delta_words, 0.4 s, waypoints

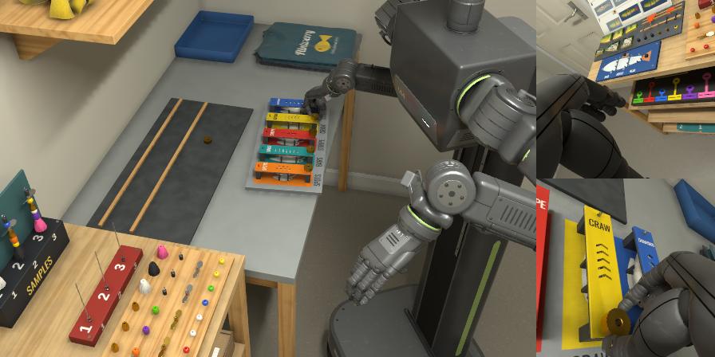R 120 1078 1484, -1 100 -1, -74 0 67, 15, tips 11 20 104, 13 56 105, 6 38 53, -9 36 47, -18 35 42. L 159 770 604, 0 100 0, 90 0 43, 81, tips 13 10 103, 18 -89 104, 3 -90 105, -11 -90 102, -24 -88 86. Base. Camera 1963, -1 67 74, 100 2 0

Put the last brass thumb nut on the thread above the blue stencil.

R right 0 tipright 1 open 10t501494500i500508500m500500505r500498507l500498504 L right 0 tipaway 0 B500501500
